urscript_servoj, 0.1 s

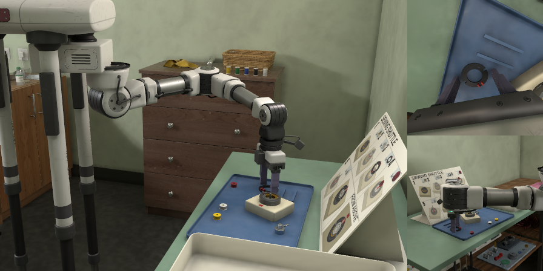R joints -36 95 96 103 87 83 101, 727 -128 16, 0 0 -100, 22 -98 0, 72. Torso joints 572. Base. Camera 478 -1351 558, 4 95 -30, 100 -3 2
servoj([-0.6359, 1.6570, 1.6732, 1.7989, 1.5131, 1.4501, 1.7692])
rq_move(88)
set_torso([0.572])
set_base([0.000, 0.000, 0.0000])

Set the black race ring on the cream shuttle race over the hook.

servoj([-0.6364, 1.6568, 1.6735, 1.7978, 1.5136, 1.4497, 1.7701])
rq_move(181)
